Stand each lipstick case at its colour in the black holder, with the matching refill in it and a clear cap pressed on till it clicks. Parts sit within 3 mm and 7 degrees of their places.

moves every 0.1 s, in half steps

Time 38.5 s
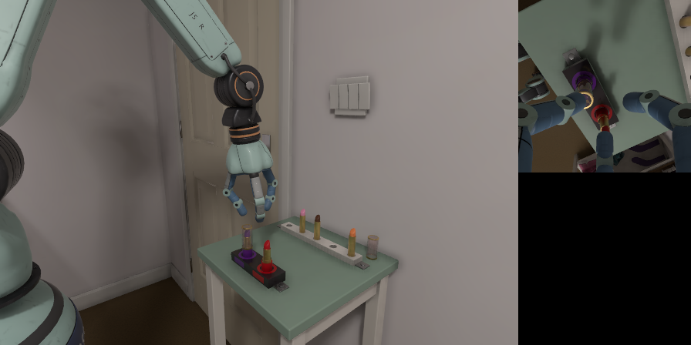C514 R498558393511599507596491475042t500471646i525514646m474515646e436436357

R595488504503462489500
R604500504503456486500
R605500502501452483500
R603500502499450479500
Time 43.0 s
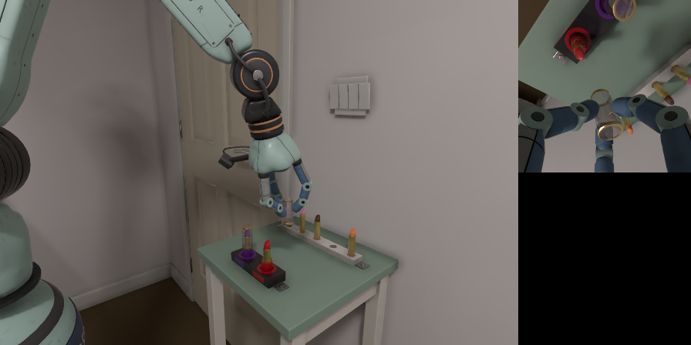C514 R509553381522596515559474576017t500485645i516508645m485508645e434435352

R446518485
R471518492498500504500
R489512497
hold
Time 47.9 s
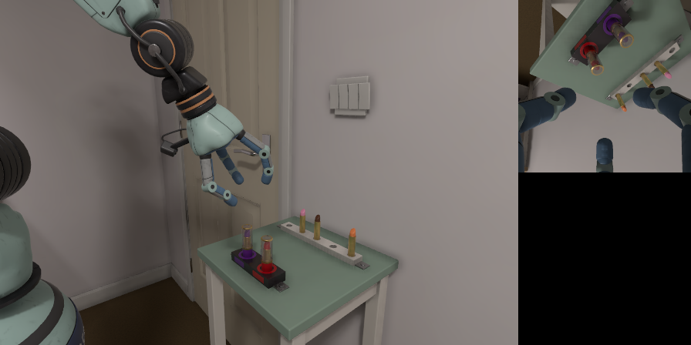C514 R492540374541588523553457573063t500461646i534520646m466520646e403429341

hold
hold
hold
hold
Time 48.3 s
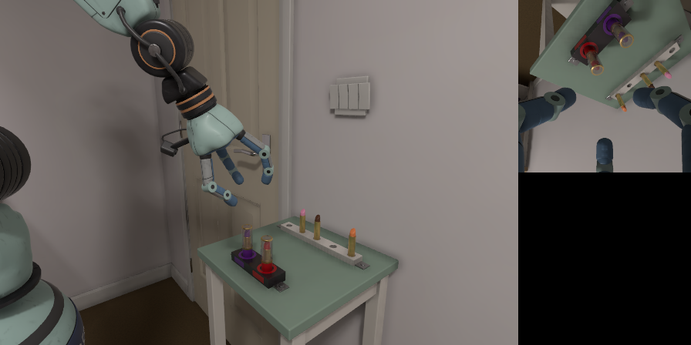C514 R492540374541588523553457573063t500461646i534520646m466520646e403429341

done
